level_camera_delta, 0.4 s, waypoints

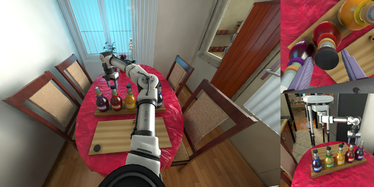R -214 426 594, 0 100 0, 94 0 -35, 54. Base. Head -11 40. Camera 1464, 0 64 77, 100 0 0

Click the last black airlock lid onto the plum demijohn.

R495469470500500500504 B500500500
